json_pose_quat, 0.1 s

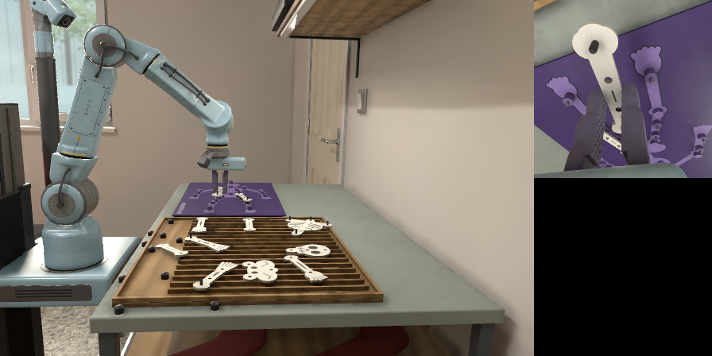R 445 46 940, 0 -1 -100, -99 13 0, 15. Base. Camera 495 -1087 1173, 8 98 -18, 100 -7 2
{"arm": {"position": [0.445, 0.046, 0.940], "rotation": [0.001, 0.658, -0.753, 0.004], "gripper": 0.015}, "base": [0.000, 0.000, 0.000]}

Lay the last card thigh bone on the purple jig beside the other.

{"arm": {"position": [0.439, 0.106, 0.939], "rotation": [0.001, 0.635, -0.773, -0.001], "gripper": 0.011}}
